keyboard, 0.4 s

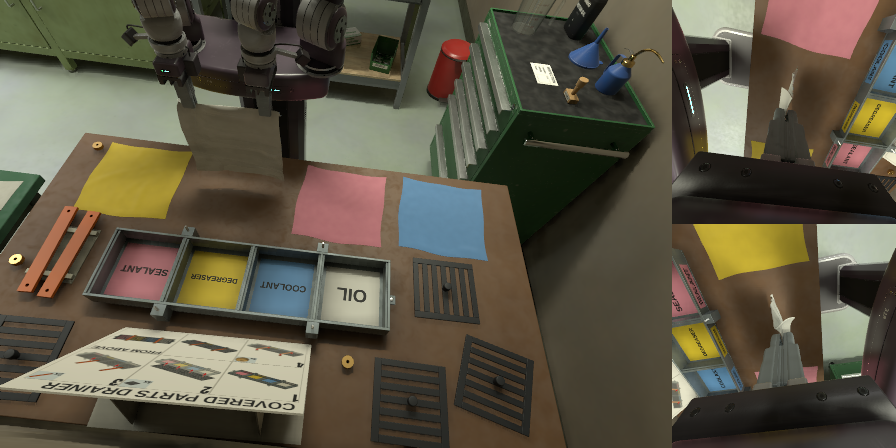R -300 546 661, 0 100 -1, 9 1 100, 2. L -122 546 649, 0 100 -1, -8 -1 -100, 2. Base. Camera 812, 7 85 53, 100 -8 0

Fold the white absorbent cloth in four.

R> d4 r3 w39 L> d4 r3 w39 x1
